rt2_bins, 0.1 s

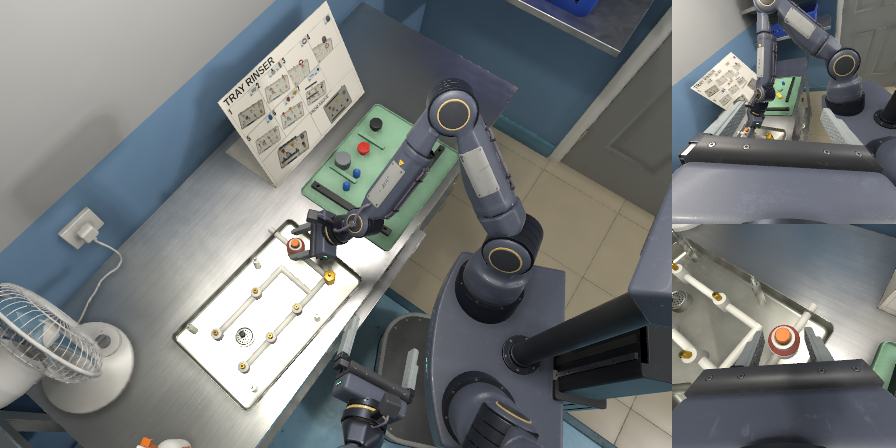R 551 -155 65, 71 13 -69, 18 -98 1, 58. L 321 98 376, -9 -94 -34, -92 21 -34, 110. Camera 390 261 1217, 6 -39 -92, -98 -20 2

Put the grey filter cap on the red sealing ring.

0 127 124 136 127 134 119 121 128 128 128 128 128 128 0
